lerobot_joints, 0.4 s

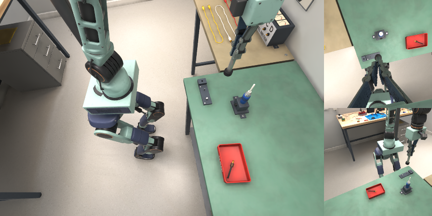R joints 28 14 28 81 -7 87 -9, 489 -52 312, 0 -1 -100, 15 -99 1, 6. Torso joints 307. Base. Camera 313 -434 696, -11 46 -88, 99 2 -11
{"j1.pos": 28.3, "j2.pos": 13.7, "j3.pos": 27.6, "j4.pos": 80.6, "j5.pos": -6.6, "j6.pos": 87.3, "j7.pos": -9.4, "grip.pos": 4, "t1.pos": 307.5, "forward.pos": 0.0, "left.pos": 0.0, "turn_left.pos": 0.0}

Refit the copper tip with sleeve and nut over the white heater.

{"j1.pos": 22.7, "j2.pos": 29.4, "j3.pos": 26.2, "j4.pos": 59.9, "j5.pos": -12.8, "j6.pos": 93.1, "j7.pos": -8.6, "grip.pos": 0, "t1.pos": 307.4, "forward.pos": 0.0, "left.pos": 0.0, "turn_left.pos": 0.0}
